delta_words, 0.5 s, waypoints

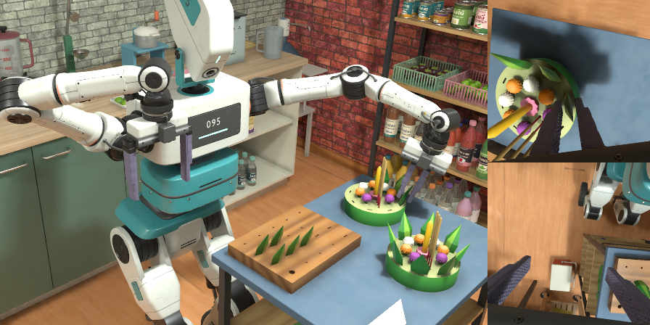R -170 645 1129, 0 100 0, 75 0 66, 128. L 496 838 1438, -23 97 11, 89 26 -39, 22. Base. Camera 1752, 1 46 89, 100 -3 0

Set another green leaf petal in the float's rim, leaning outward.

R right 0 L right 9 up 69 near 18 tipaway 0 B500500500
